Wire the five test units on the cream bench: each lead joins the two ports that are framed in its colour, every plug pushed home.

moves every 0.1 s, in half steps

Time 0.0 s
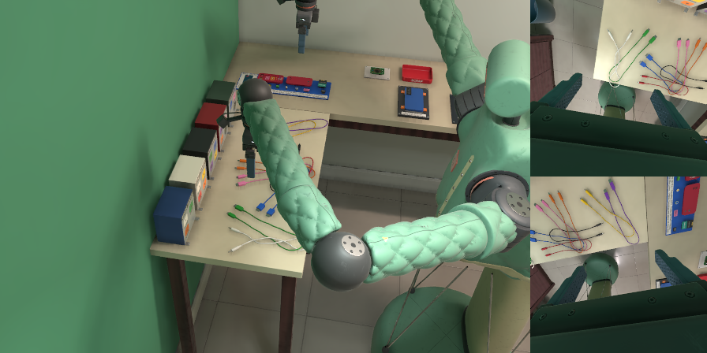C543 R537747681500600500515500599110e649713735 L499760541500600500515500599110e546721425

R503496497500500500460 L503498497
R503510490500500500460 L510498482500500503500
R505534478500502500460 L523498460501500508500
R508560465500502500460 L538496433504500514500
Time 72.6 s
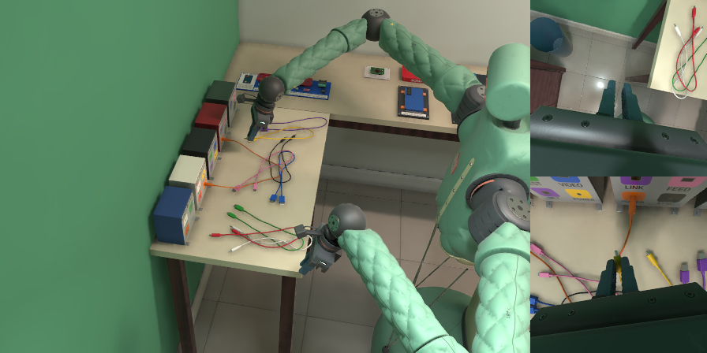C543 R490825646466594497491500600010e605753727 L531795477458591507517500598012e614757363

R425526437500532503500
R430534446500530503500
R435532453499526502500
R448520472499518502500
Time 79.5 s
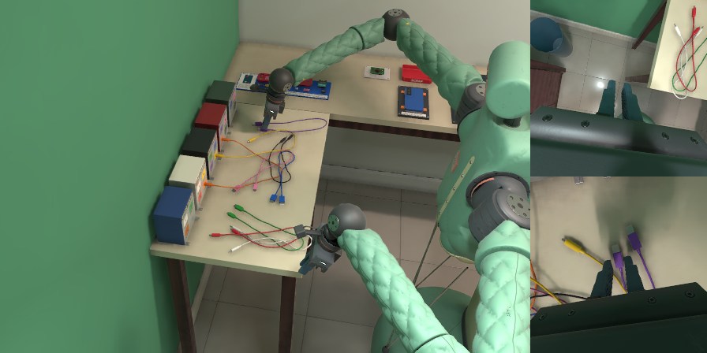C543 R505837681474597503509500600020e628759739 L530795478458591507517500598012e614755363

R500508500
R498508499500498500500
R500510500
R503508500
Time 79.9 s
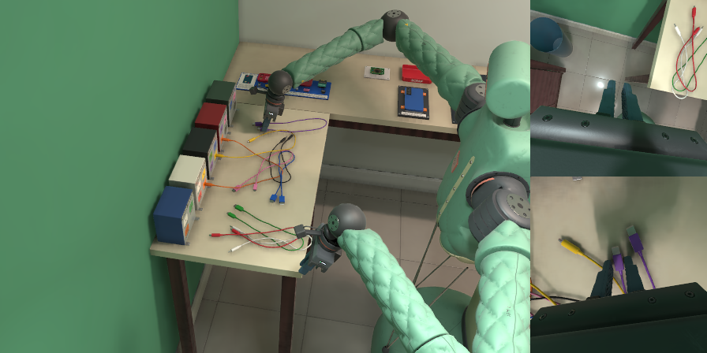C543 R504839681475597502508500600020e627759738 L530795478458591507517500598012e614755363

R503508500
R503506500
hold
R502500501
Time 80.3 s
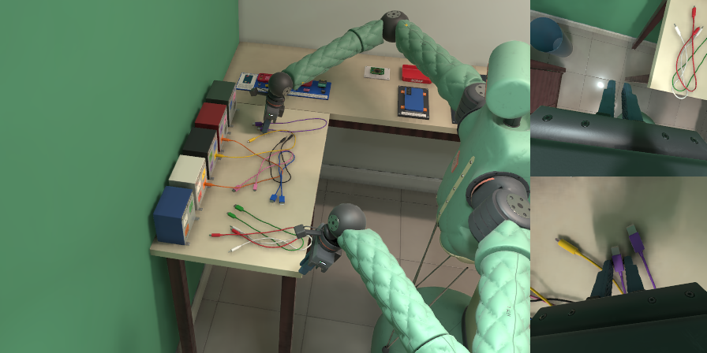C543 R504841681475597502508500600020e627760738 L530795478458591507517500598012e614755363

R502498501500500500480
hold
hold
hold
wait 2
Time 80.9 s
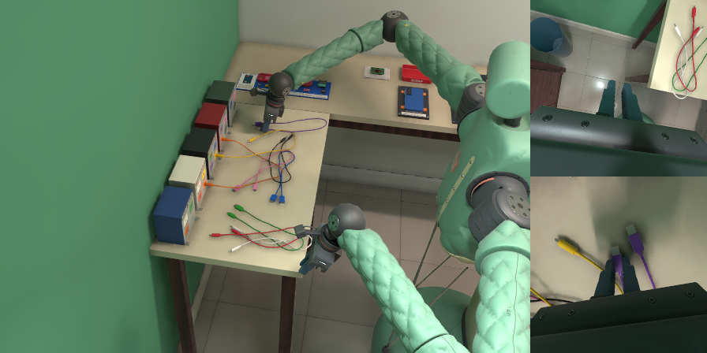C543 R504841681475597502508500600013e627760738 L530795478458591507517500598012e614755363

R478492498
R454486495500502500500
R429482485500504500500
R420478474500506500500e416492461
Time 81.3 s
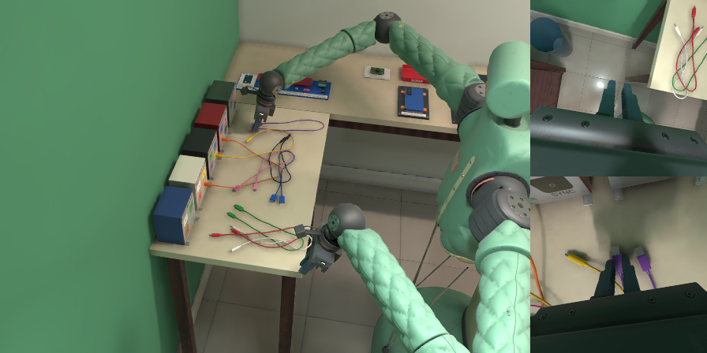C543 R496839680475597502509500600013e620760735 L530795478458591507517500598012e614755363

R426466454499506502500e414484456
R443452437500506503500
R459446424502506501500
R469444422500506500500
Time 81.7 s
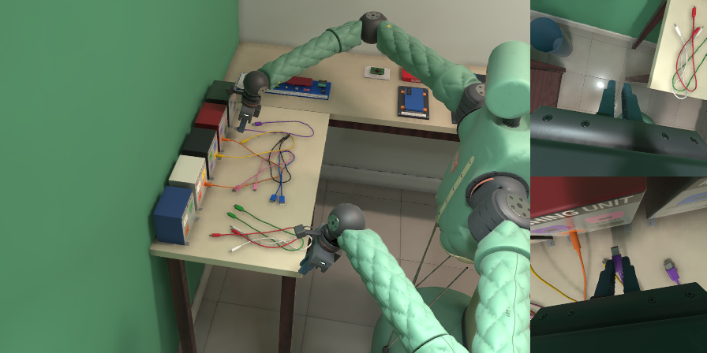C543 R482830666475597504515500599013e606756728 L530795478458591507517500598012e614755363

R471450426
R471456439499504502500
R471470463
R473482482500502500500
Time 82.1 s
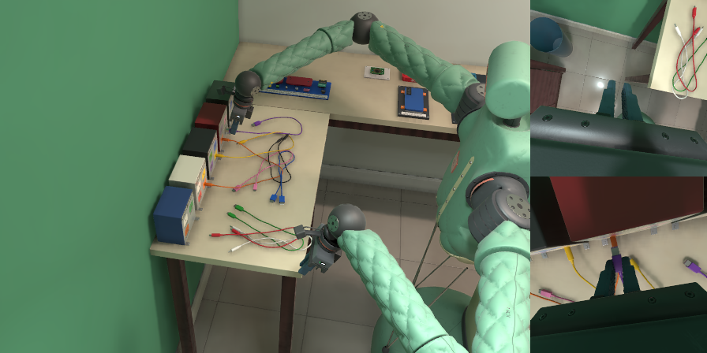C543 R475822655475597504517500599013e596753721 L530795477458591508517500598012e614755363

R484490494
hold
hold
hold
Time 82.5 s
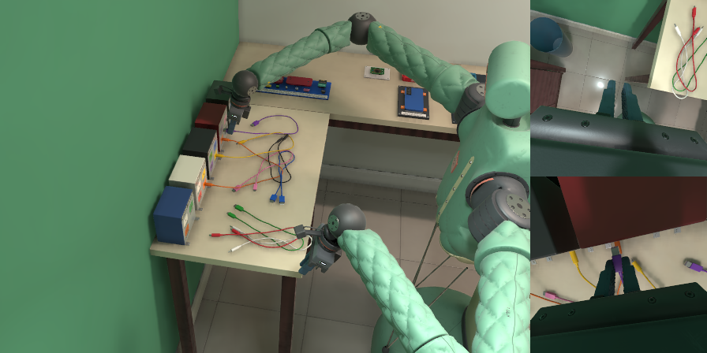C543 R474822654475597504517500599013e594752720 L531795477458591508517500598012e614755363

hold
hold
R502500504
hold
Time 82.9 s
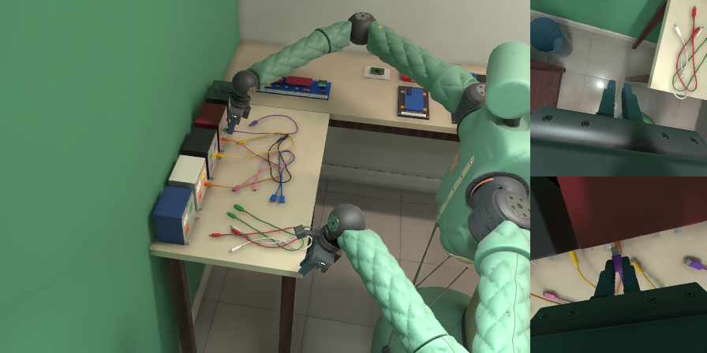C543 R474822654475597504517500599013e594752720 L530795477458591508517500598012e614755363

hold
hold
hold
hold
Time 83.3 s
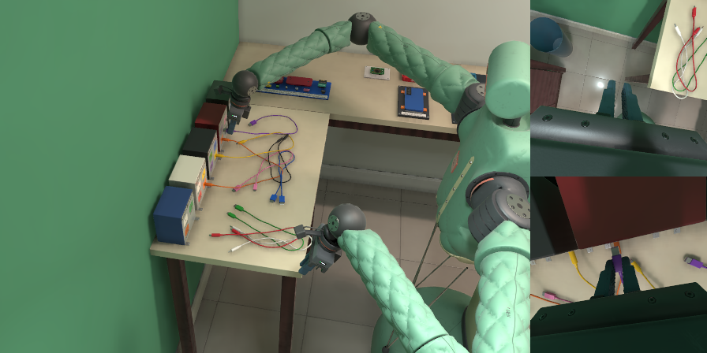C543 R474822654475597504517500599013e594752720 L530795477458591508517500598012e614755363

hold
hold
hold
hold
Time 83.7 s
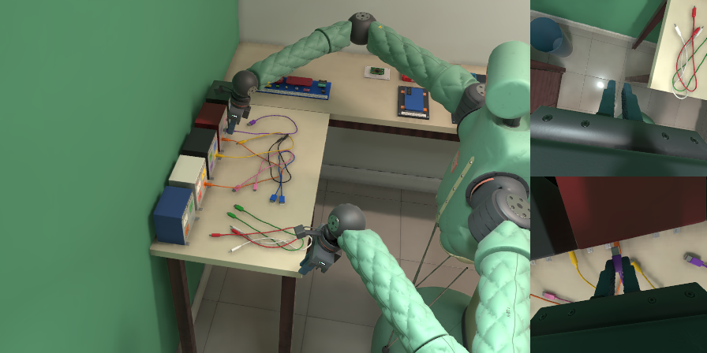C543 R474822654475597504517500599013e594752720 L530795477458591508517500598012e614755363

hold
hold
hold
hold
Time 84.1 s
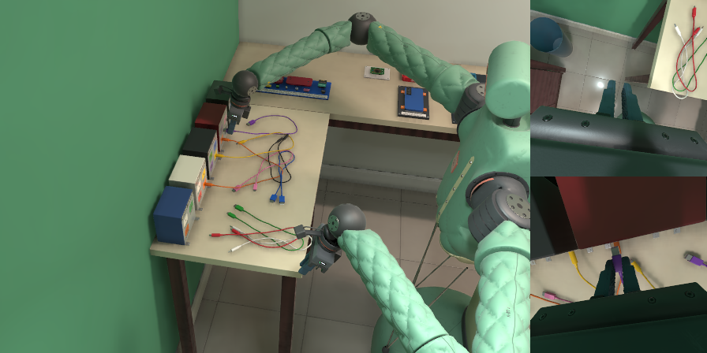C543 R474822654475597504517500599013e594752720 L530795477458591508517500598012e614755363

hold
hold
hold
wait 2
R497496503
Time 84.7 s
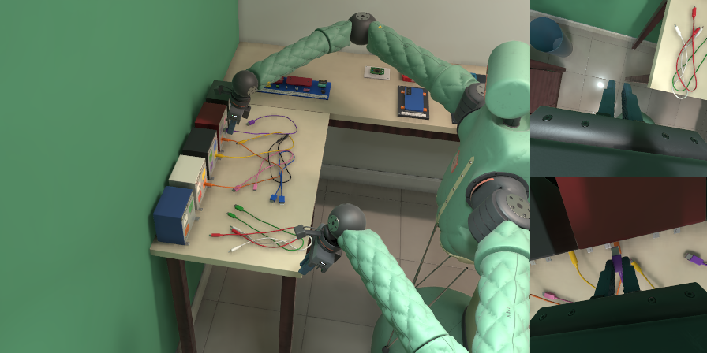C543 R474822654475597504517500599013e594752720 L530795477458591508517500598012e614755363

R493496505502502501500
R491496505
R490496502
R490496502e486496488
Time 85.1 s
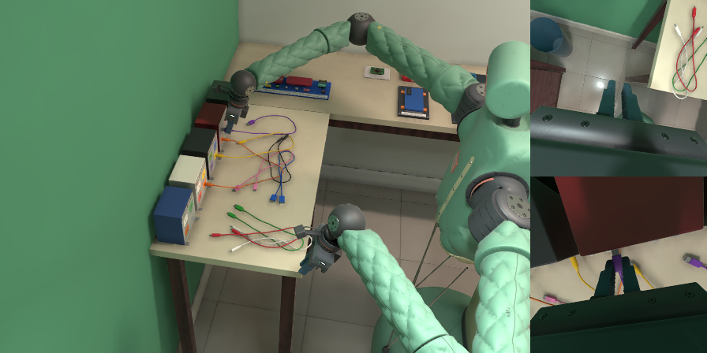C543 R472822655475597505518499598013e593752719 L530795477458591508517500598012e614755363

R489498504
R489496504
R489496504
R488498505
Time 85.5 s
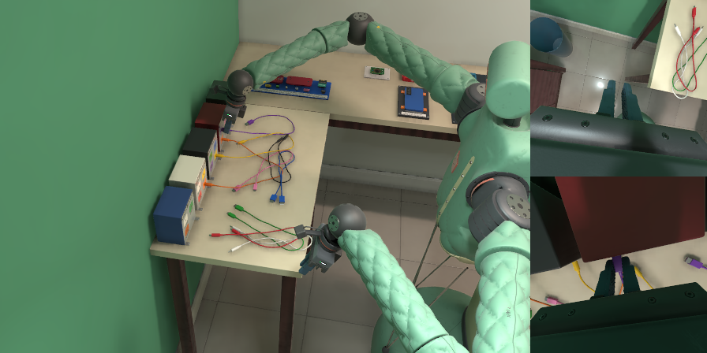C543 R470822655476597505518500598013e591751717 L531795477458590508517500598012e614755363

R484498507
R482498506
R482498506
R478498508
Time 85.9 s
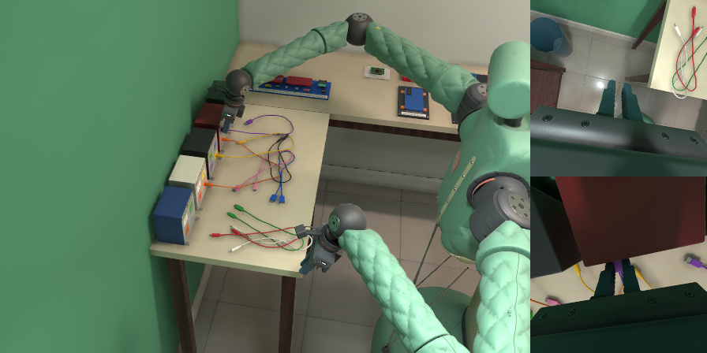C543 R469822655477597505518499598013e590752716 L531795477458590508518500598012e614755363

R500498503500500503500
hold
hold
hold
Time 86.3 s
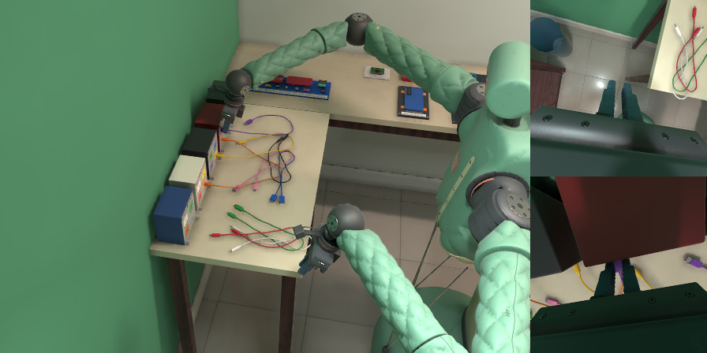C543 R469822655476597505518499598013e590752717 L530795478458591507517500598012e614755363

hold
R499498502
hold
R500498503499500504500
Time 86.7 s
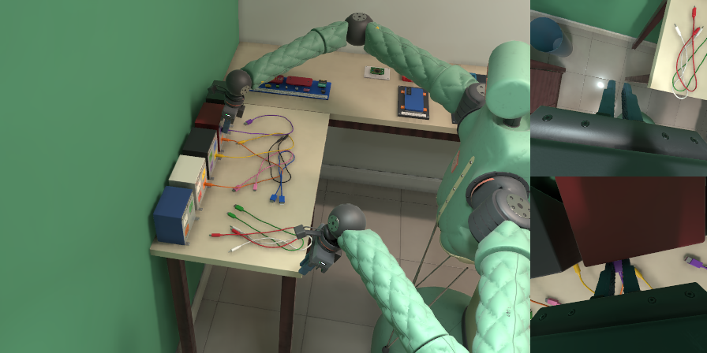C543 R469822655476597505518499598013e590752717 L530795477458591508517500598012e614755363

R503498503
R506496502
hold
hold
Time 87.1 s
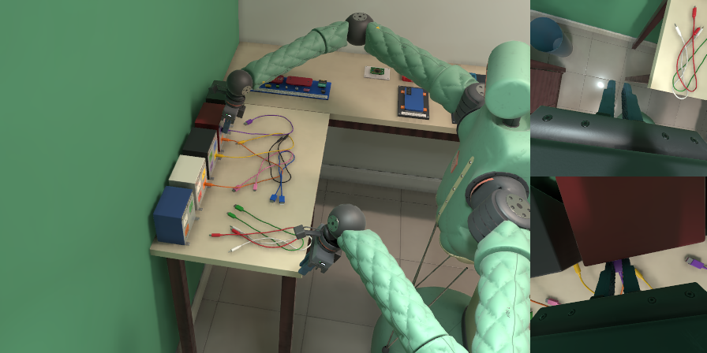C543 R469822655474597505518500598013e591752718 L530795477458591508517500598012e614755363

hold
hold
R503496503
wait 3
R503496503500500500515
hold
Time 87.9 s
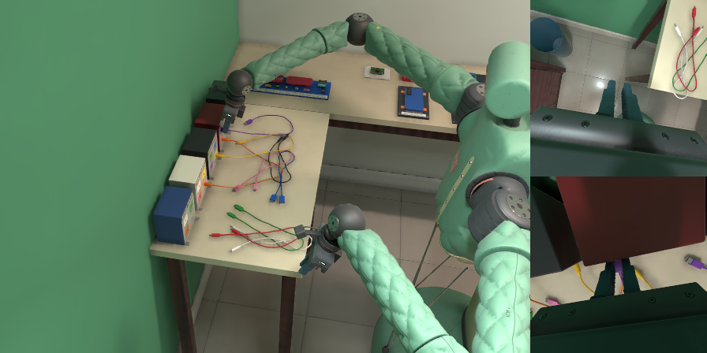C543 R469822655474597504518500598013e591752718 L530795477458591508517500598012e614755363

hold
hold
hold
R506486500
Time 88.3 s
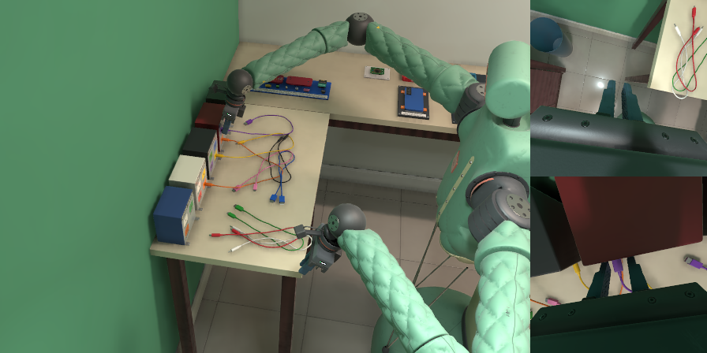C543 R469822655475597505518500598028e592752718 L530795478458591508517500598012e614755363

R510470501
R517466504500494500500
R522474508500484500497
R524486512500474500500
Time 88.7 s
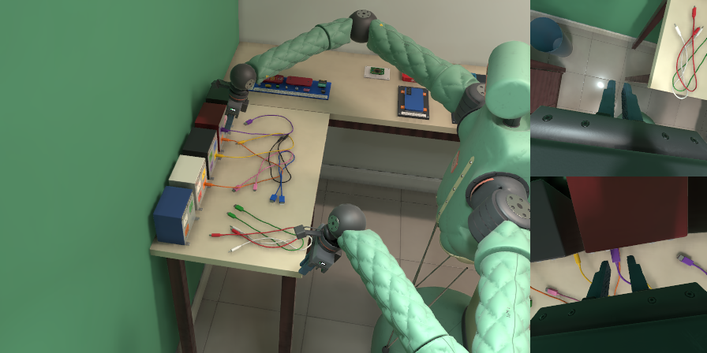C543 R472816656474597503510500599026e594750720 L531795477458591508517500598012e614755363

R524496512500468500500
R525502511500466500500
R524504512499466502500
R524504512499466502500
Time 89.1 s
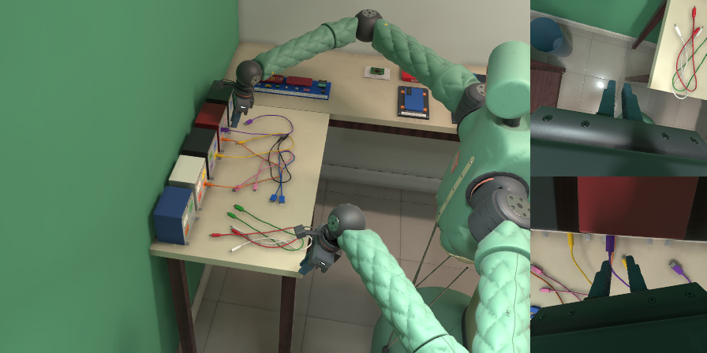C543 R476817658474596497489500599025e600752724 L530795477458591508517500598012e614755363

R525504511500466500500
R522504511500466500500e514504509
R521504510500468500500e510504506
R521502510500478500500
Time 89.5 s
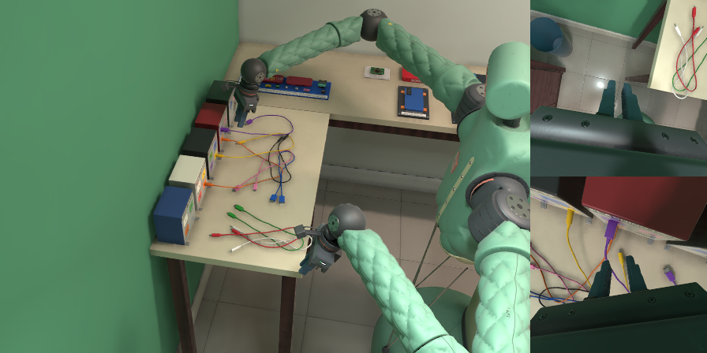C543 R481818660475596490463500593025e605753727 L531795477458591508517500598012e614756363

R522504511500488500500
R518502507500494500500
hold
hold
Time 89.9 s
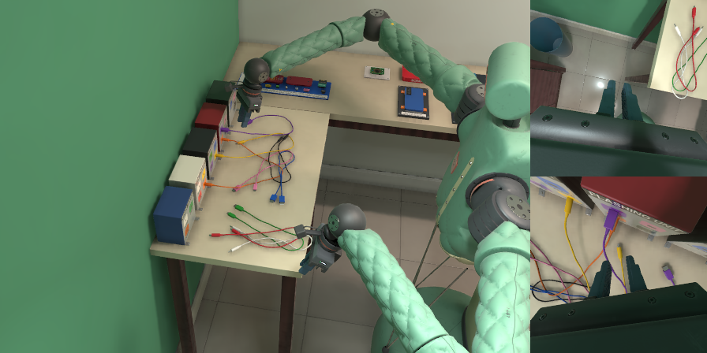C543 R484819661476596489459500591025e608754729 L531795478458591508517500598012e614756363

R502498501
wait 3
R502496501
hold
hold
R495502512498502499500
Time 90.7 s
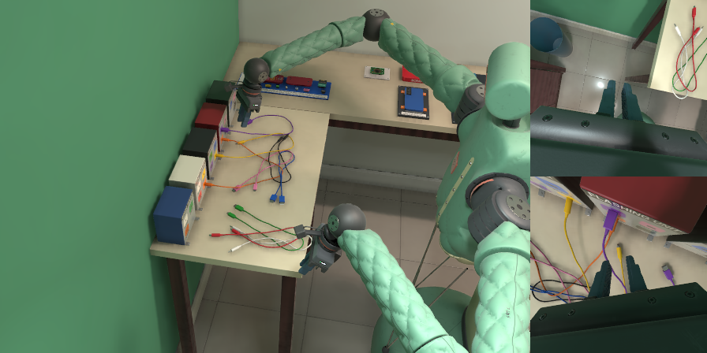C543 R484819661476596489459500591025e608754729 L530795477458591508517500598012e614756363

R488508524498504499500
R489518522500506500500
R494526513
R499530504500504500500
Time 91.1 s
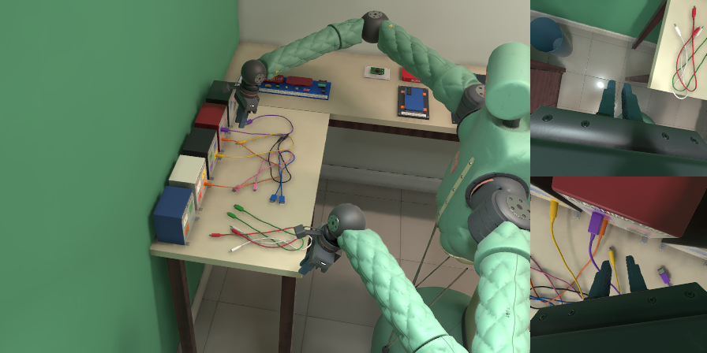C543 R481824665476597490462500593025e607755728 L530795478458591508517500598012e614756363

R503532500500504500500
R504534495
R506534492
R507530488
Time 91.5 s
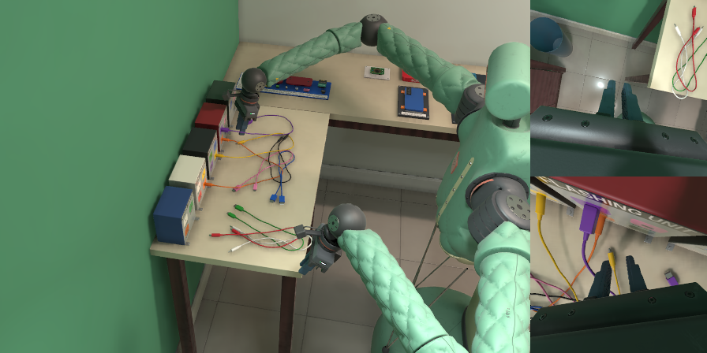C543 R482831664476597490464500593025e606758728 L530795478458591508517500598012e614756363

R507528485
R509530484
R506530487e481512489
R505530491e486508491
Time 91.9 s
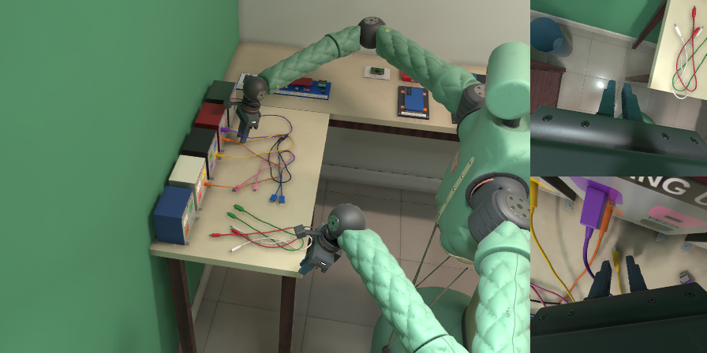C543 R483838661476597491464500593025e605761727 L530795477458591507517500598012e614756363

R503524497
R504516501
hold
hold
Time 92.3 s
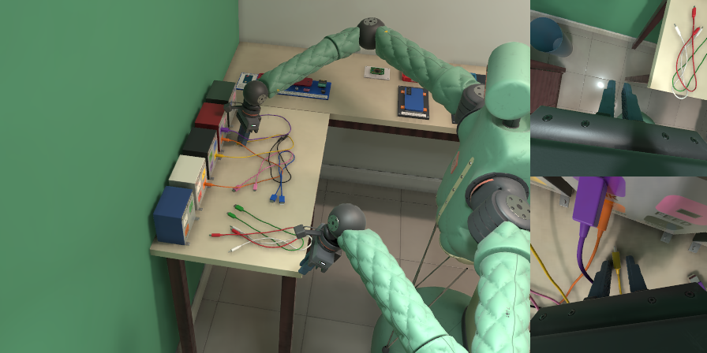C543 R483841661476597490464500593025e604762727 L530795478458591508517500598012e614756363

R502498501500500500475
hold
hold
hold
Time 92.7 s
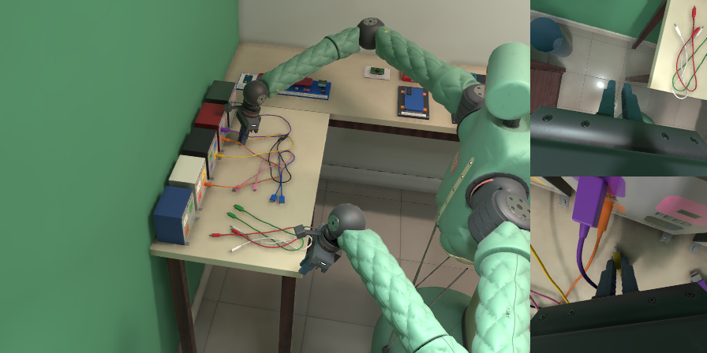C543 R483841661476597490464500593010e604762727 L530795477458591508517500598012e614756363

hold
hold
R502468501500502500500
R503438503500504500500
R505416504500508500500
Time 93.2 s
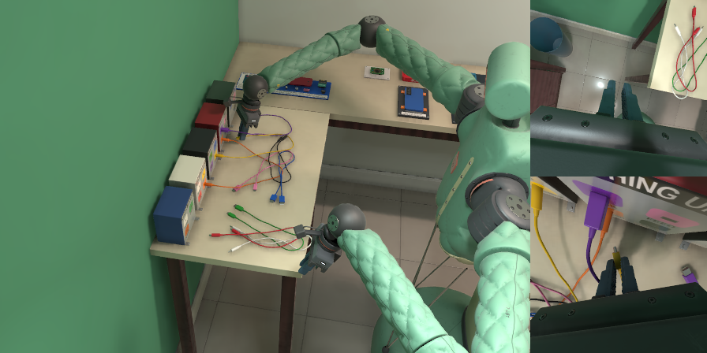C543 R483833661476597491466500594010e605760727 L530795478458591508517500598012e614756363

R505410504500512500500
R503406505500514500500e498462496
R502408501500514500500
R500414484500514500500
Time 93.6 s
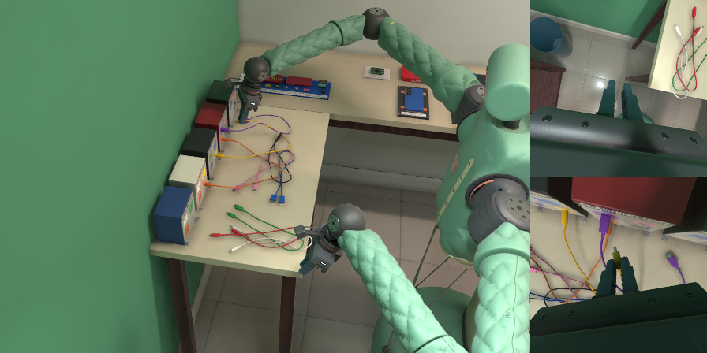C543 R483815661475597493475500597010e607752728 L530795477458591508517500598012e614757363

R498428462500514500500
R493452437500516500500
R492480420500514500500
R491498411500514500500
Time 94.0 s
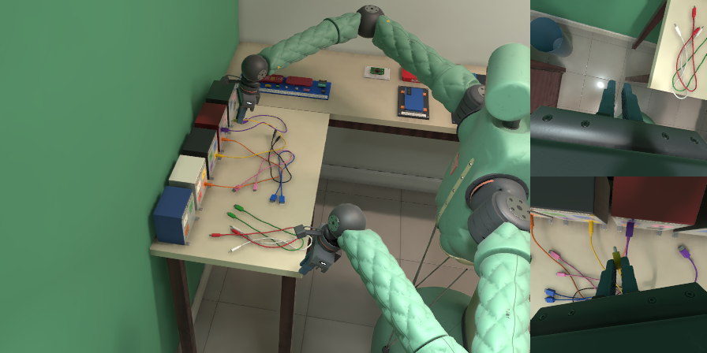C543 R482807647475597496485500599010e600747723 L530795477458591508517500598012e614757363

R491504411500514500500e436494454
R490506413500514500500e438494453
R490508416499514502500e439496451
R488514414499514502500e437498444
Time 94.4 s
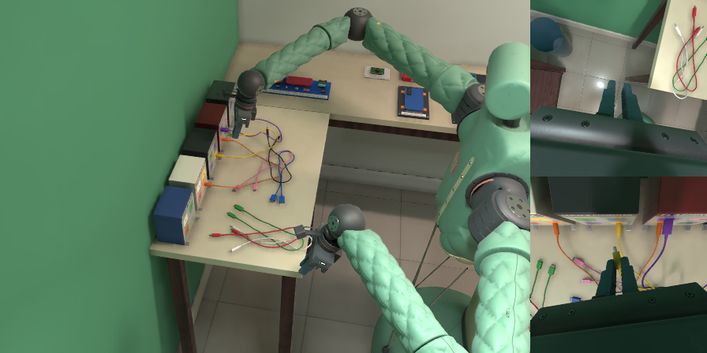C543 R479809631474597499495500600010e589746715 L530795477458591508517500598012e614756363

R483514418499514502500e434500439
R479520420500514500500
R475522421500514500500
R472528424500514500500
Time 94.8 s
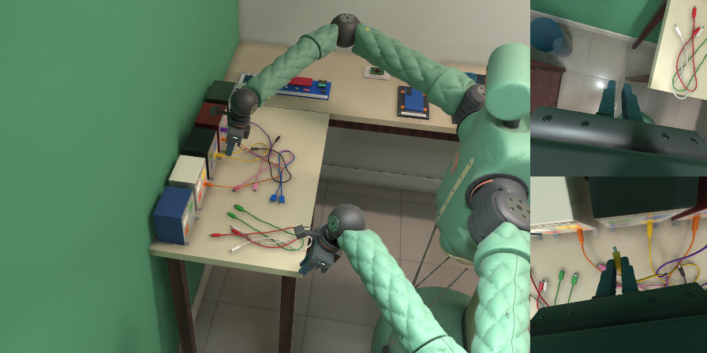C543 R474814612475597502506500600010e577745703 L530795477458591508517500598012e614756363

R468528426499514502500
R468530426499514502500
R467528433499512502500
R466520450499510502500
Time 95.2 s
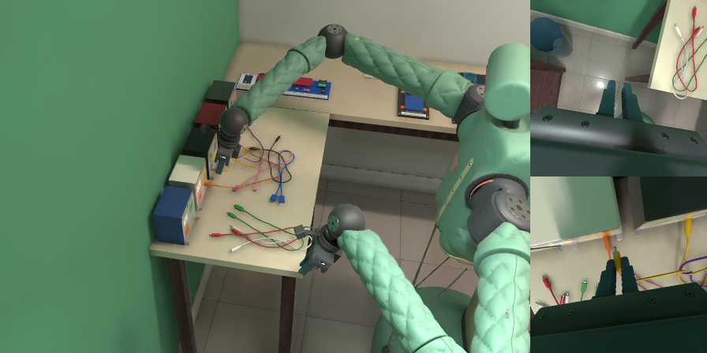C543 R467820598475597504515500599010e566749690 L530795477458591508517500598012e614756363

R468510470
R481502489500502500500
hold
hold
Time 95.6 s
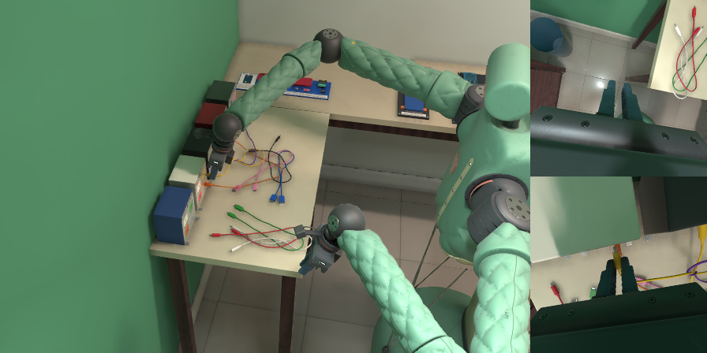C543 R462822594475597504518500598010e562750684 L530795477458591508517500598012e614756363

hold
R502498501
R499498502
R496498502
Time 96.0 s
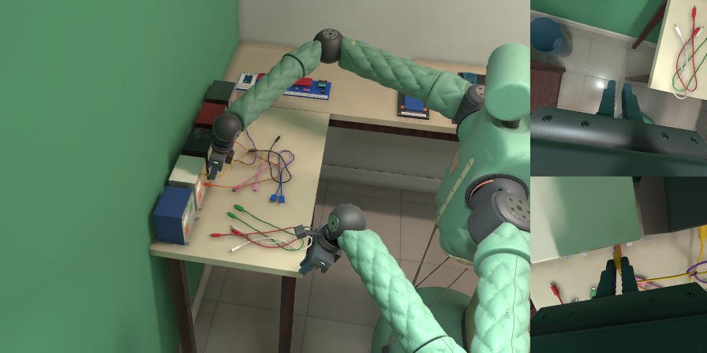C543 R462822594475597504517500598010e562750684 L530795477458591508517500598012e614756363

R495498503
R492498504
R491496505
R488496505
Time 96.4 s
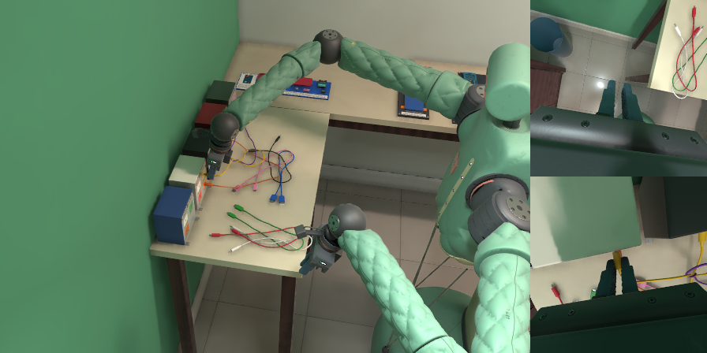C543 R461822595475597504517500598010e561750683 L531795477458590508517500598012e614756363

R485498506500502503500
R483498504
R479498506
R482498506
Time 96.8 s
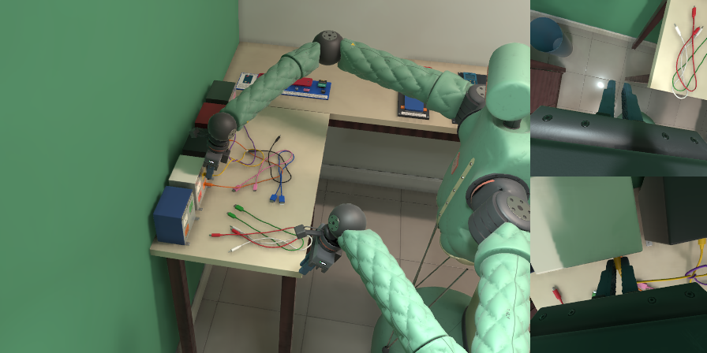C543 R459822595476597504518500598010e560751682 L531795477458590508517500598012e614756364

R478498508
R502498501500500503500
hold
hold
